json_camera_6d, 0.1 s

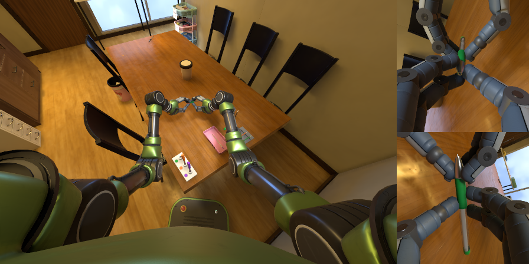R -30 -196 862, -73 -36 57, 3 -86 -50, 5, tips 0 -12 145, 12 10 147, -12 9 146. L -69 -183 845, 69 -35 63, -4 85 52, 0, tips 0 7 145, 12 -12 147, -12 -4 145. Base. Camera 741, 0 -54 -84
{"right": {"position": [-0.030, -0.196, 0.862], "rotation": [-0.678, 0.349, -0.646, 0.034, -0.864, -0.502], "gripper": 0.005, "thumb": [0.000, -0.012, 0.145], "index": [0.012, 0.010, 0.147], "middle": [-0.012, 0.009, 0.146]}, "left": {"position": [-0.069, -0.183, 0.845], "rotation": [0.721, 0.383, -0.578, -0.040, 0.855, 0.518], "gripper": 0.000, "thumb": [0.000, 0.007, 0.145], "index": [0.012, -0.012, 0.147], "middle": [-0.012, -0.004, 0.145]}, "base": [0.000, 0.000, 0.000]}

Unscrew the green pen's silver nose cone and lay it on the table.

{"right": {"position": [-0.030, -0.195, 0.862], "rotation": [-0.678, 0.350, -0.646, 0.033, -0.864, -0.503], "gripper": 0.000, "thumb": [0.000, 0.003, 0.138], "index": [0.012, -0.004, 0.140], "middle": [-0.012, -0.003, 0.141]}, "left": {"position": [-0.068, -0.181, 0.846], "rotation": [0.608, -0.172, -0.775, 0.380, 0.920, 0.094], "gripper": 0.000, "thumb": [0.000, 0.002, 0.143], "index": [0.012, -0.006, 0.144], "middle": [-0.012, -0.004, 0.144]}, "base": [0.000, 0.000, 0.000]}
